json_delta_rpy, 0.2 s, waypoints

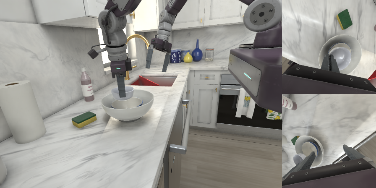R 478 -299 202, 18 27 -95, -54 -77 -33, 110. L 544 -8 156, 11 -21 -97, 43 -87 24, 6. Camera 266 491 347, 35 -88 -33, -94 -34 -8

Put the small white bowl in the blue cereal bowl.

{"right": {"position": {"x": -0.2, "y": 0.4, "z": 0.0}, "rotation": {"roll": -0.2, "pitch": 0.1, "yaw": 0.0}}, "left": {"position": {"x": 8.4, "y": -38.2, "z": -21.3}, "rotation": {"roll": -0.9, "pitch": -0.4, "yaw": 2.5}, "grip": 0.00}}
